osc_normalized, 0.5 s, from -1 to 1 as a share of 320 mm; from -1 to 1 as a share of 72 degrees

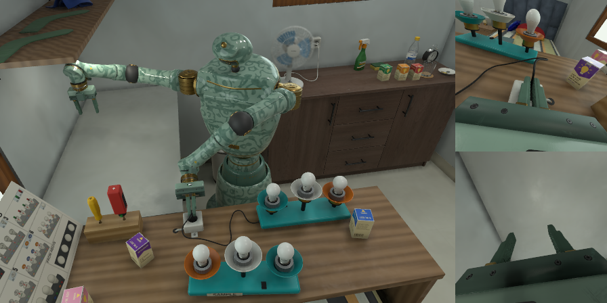R 367 -657 222, 0 0 -100, -49 87 0, 66. L 658 19 71, 84 46 -27, 48 -88 0, 6. Base. Camera 1321 448 949, -73 -30 -61, -36 93 -3

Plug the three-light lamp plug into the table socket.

[0.003, 0.015, -0.001, 0.000, 0.000, 0.000, -0.20, -0.012, -0.004, 0.004, -0.002, -0.002, 0.000, 0.57, 0.000, 0.000, 0.000]
